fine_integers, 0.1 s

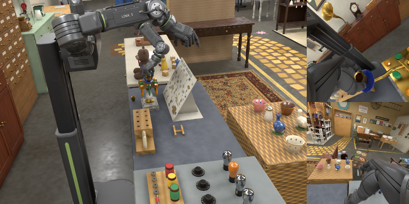R 503 -358 623, 21 43 -87, 90 -44 0, 53, tips 12 -5 104, 12 84 105, 5 37 62, -8 34 55, -18 33 50. L 375 220 257, 1 -1 -100, 98 21 1, 21, tips 14 -22 104, 21 -56 105, 6 -55 104, -8 -36 47, -18 -35 43. Base. Camera 286 -1462 961, 6 89 -46, 99 -10 -7
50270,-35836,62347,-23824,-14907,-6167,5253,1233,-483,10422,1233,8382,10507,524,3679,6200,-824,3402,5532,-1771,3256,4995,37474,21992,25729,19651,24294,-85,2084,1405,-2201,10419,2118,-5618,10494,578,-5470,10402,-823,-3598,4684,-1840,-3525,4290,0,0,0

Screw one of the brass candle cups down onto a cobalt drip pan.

50213,-35954,62341,-23800,-14897,-6183,5269,1208,-530,10420,1170,8297,10504,525,3694,6118,-826,3405,5530,-1798,3306,4942,37364,22036,25779,26704,16545,-7,614,1535,-5014,9285,1813,-4235,10009,503,-4359,9940,-833,-3549,4702,-1785,-3454,4271,-2,-18,-4
